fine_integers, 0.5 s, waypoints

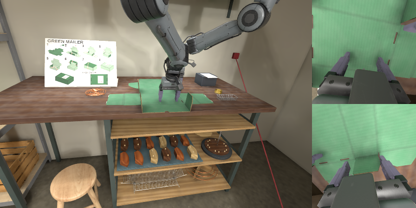R 395 -33 47, 0 0 -100, 100 0 0, 89. L 251 51 18, 25 0 -97, -1 -100 0, 80. Base. Camera -468 256 336, 89 -17 -43, -16 -98 6
39504,-3291,4684,-22259,-22158,33,8878,25134,5116,1790,31130,-158,4032,7978,0,0,0

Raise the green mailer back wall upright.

36976,-3454,7288,-22255,-22166,60,8826,25119,5127,1111,31115,-178,4029,7979,9,-10,-1
